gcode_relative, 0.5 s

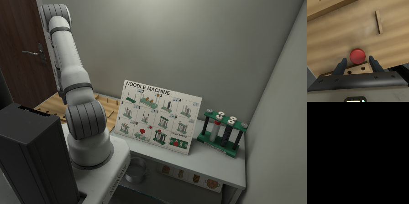R 411 392 70, 0 -1 -100, -24 -97 1, 68. Base. Camera -367 -355 814, 78 24 -57, 33 -94 6

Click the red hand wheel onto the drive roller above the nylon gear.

G91 G1 X1.5 Y0.7 Z-23.4
